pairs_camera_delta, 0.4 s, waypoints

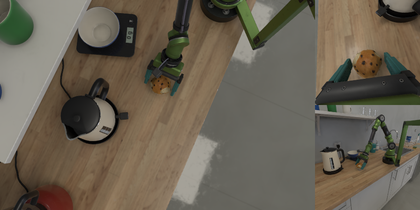R 10 -71 1051, -25 60 76, -90 -43 4, 94. Camera 1081, 1 -11 -99

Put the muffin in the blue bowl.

position x=+0 y=+0 z=+0 rotation rx=-0.1 ry=+0.2 rz=+0.7 grip=-32
